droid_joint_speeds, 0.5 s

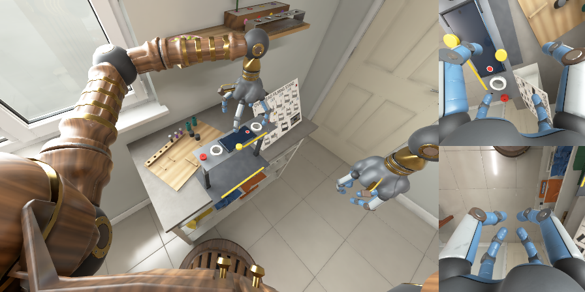R joints 91 84 -89 139 86 -95 47, 426 -410 249, 0 0 -100, 100 2 0, 38, tips 0 -29 179, 28 0 179, 0 29 178, -28 0 179. L joints 27 94 -85 100 95 -93 -31, 661 18 330, 0 0 -100, 25 97 0, 165, tips 0 93 179, 91 0 179, 0 -91 179, -91 0 179. Torso joints 430. Base. Camera 110 12 807, 60 13 -79, 21 -98 0

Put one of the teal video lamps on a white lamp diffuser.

[0.00, 0.00, -0.01, 0.00, -0.01, 0.00, -0.01, 0.81, 0.000, 0.000, 0.000, 0.000, 0.000, 0.000, 0.000, 0.000, 0.000, 0.000, 0.000, 0.000, 0.36, -0.06, -0.01, 0.09, -0.06, 0.00, -0.07, 0.32, 0.000, -0.025, 0.000, -0.037, 0.000, 0.000, 0.000, 0.033, 0.000, 0.037, 0.000, 0.000, 0.003, 0.000, 0.000, 0.000]
